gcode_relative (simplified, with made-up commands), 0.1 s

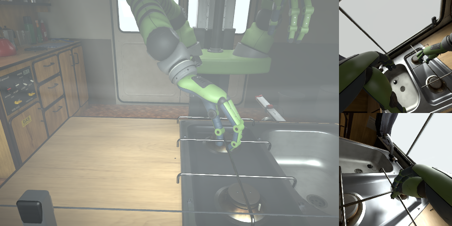R 866 -131 878, 14 18 -97, 70 68 22, 16, tips 18 52 144, 26 82 145, 7 84 146. L 729 30 1098, 0 0 -100, -100 0 0, 118, tips 15 27 141, 23 -110 144, 6 -110 144. Camera 1331 -225 1146, -91 -2 -40, -3 100 2

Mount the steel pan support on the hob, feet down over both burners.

T1 G91 G1 X0.6 Y4.1 Z-6.5 A0.0 B0.0 C0.0 S0.5
